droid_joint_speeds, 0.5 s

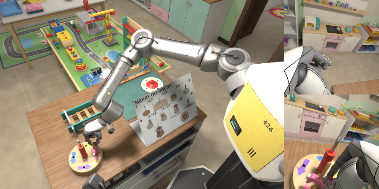R joints 72 57 -94 89 -135 37 -92, 682 -224 142, 4 20 -98, 99 -13 2, 0, tips 17 39 134, 17 61 135, 7 49 68, -11 47 60. L joints 66 58 -28 100 -107 82 -84, 658 138 559, 13 -73 -67, -86 -42 30, 104, tips 9 10 133, 25 -112 135, 7 -113 135, -11 -113 131. Torso joints 848. Base. Camera 540 265 1009, -13 -67 -73, -99 16 3

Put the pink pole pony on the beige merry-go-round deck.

[-0.02, -0.01, 0.00, -0.02, -0.02, -0.01, 0.01, 1.00, 0.000, 0.000, 0.000, 0.000, 0.000, 0.000, 0.000, 0.000, 0.000, 0.000, 0.000, 0.000, 0.00, 0.00, 0.00, 0.00, 0.00, 0.00, 0.00, 0.00, 0.000, 0.000, 0.000, 0.000, 0.000, 0.000, 0.000, 0.000, 0.000, 0.000, 0.000, 0.000, 0.000, 0.000, 0.000, 0.000]
